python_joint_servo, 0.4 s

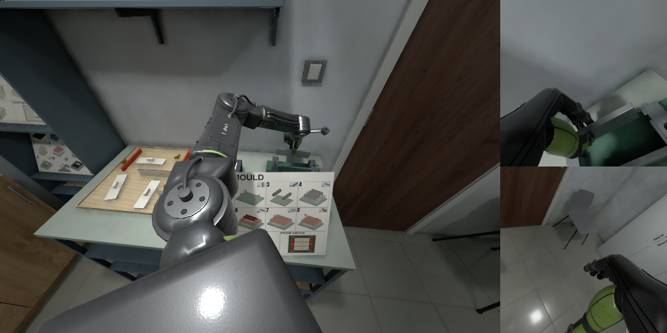R joints 129 92 -83 125 -85 97 -147, 331 -378 1211, 0 0 -100, 100 1 0, 96, tips 15 -12 123, 21 106 124, 4 106 125, -13 107 122, -28 104 102. L joints 97 66 -121 72 59 -56 85, 525 596 918, 2 2 -100, -48 -88 -2, 5, tips 15 -35 124, 25 -54 126, 6 -56 125, -10 -43 56, -22 -41 51. Torso joints 456. Base. Head 66 43. Camera 57 77 1430, 30 67 -68, 91 -41 0
right.servo_j([2.250, 1.606, -1.446, 2.179, -1.479, 1.694, -2.569])
right.gripper.move(0.096)
right.move_thumb(0.015, -0.012, 0.123)
right.move_index(0.021, 0.106, 0.124)
right.move_middle(0.004, 0.106, 0.125)
right.move_ring(-0.013, 0.107, 0.122)
right.move_little(-0.028, 0.104, 0.102)
left.servo_j([1.686, 1.158, -2.104, 1.262, 1.023, -0.986, 1.487])
left.gripper.move(0.005)
left.move_thumb(0.015, -0.035, 0.124)
left.move_index(0.025, -0.054, 0.126)
left.move_middle(0.006, -0.056, 0.125)
left.move_ring(-0.010, -0.043, 0.056)
left.move_little(-0.022, -0.041, 0.051)
torso.move(0.456)
base.move(0.000, 0.000, 0.000)
head.move(1.150, 0.752)

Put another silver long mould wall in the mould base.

right.servo_j([2.249, 1.607, -1.446, 2.179, -1.479, 1.693, -2.570])
left.servo_j([1.665, 1.120, -2.086, 1.175, 1.138, -0.984, 1.385])
left.gripper.move(0.000)
left.move_thumb(0.019, -0.054, 0.117)
left.move_index(0.022, -0.044, 0.122)
left.move_middle(0.005, -0.048, 0.121)
left.move_ring(-0.010, -0.043, 0.055)
left.move_little(-0.021, -0.041, 0.052)
